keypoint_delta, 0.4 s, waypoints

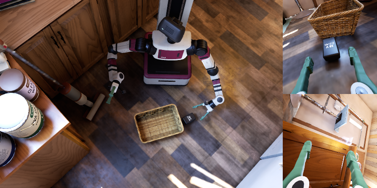R -218 1825 588, -26 -28 -92, 28 -94 20, 100. L 476 2105 554, -76 49 -42, -48 0 88, 100. Camera 2190, 1 95 32, 100 -1 0

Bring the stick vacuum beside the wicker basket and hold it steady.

R475501508475496510402497547 L500500500
